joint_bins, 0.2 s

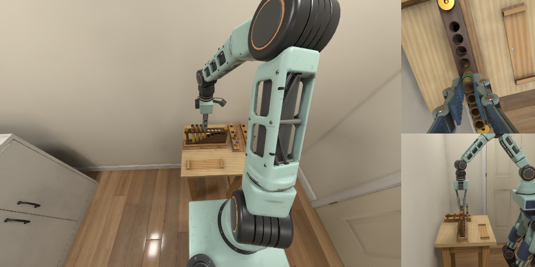R joints 9 31 23 105 -17 46 -66, 504 75 202, 1 0 -100, -100 2 -1, 17. Torso joints 411. Base. Camera -6 130 761, 62 -4 -78, -6 -100 0

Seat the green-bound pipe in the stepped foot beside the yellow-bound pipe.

127 130 127 129 127 126 129 17 128 128 128 128
